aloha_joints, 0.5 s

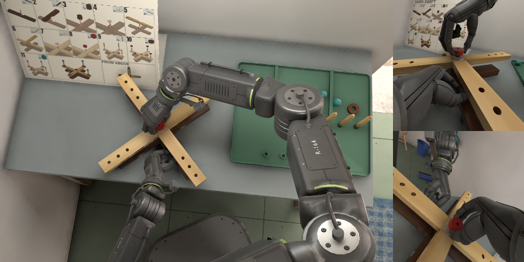R joints 56 25 -83 67 104 -59 -80, 486 -53 98, -2 2 -100, -28 96 3, 23, tips 12 21 104, 20 57 105, 5 57 105, -8 34 52, -17 33 47. L joints -1 13 -47 90 -20 -28 92, 403 -52 33, 15 -68 -71, -98 -20 0, 0, tips 15 -33 104, 14 -44 104, 6 -37 61, -8 -34 55, -18 -33 49. Torso joints 856. Base. Camera 187 -37 1130, 23 -10 -97, -40 -92 0
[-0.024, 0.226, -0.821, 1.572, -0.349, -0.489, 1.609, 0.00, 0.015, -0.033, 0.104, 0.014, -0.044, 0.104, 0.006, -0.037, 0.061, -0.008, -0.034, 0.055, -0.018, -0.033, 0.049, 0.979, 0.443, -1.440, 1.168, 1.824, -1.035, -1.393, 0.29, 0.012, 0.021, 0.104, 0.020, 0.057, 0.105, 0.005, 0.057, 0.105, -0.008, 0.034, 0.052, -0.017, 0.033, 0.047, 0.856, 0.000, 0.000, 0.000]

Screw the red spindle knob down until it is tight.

[-0.021, 0.222, -0.822, 1.555, -0.351, -0.486, 1.609, 0.00, 0.013, -0.032, 0.104, 0.013, -0.046, 0.105, 0.006, -0.037, 0.060, -0.008, -0.034, 0.055, -0.018, -0.033, 0.049, 0.833, 0.625, -1.418, 1.627, 0.826, -0.666, 0.213, 0.10, 0.014, 0.034, 0.101, 0.019, 0.052, 0.103, 0.005, 0.052, 0.103, -0.008, 0.034, 0.049, -0.017, 0.033, 0.044, 0.856, 0.000, 0.000, 0.001]
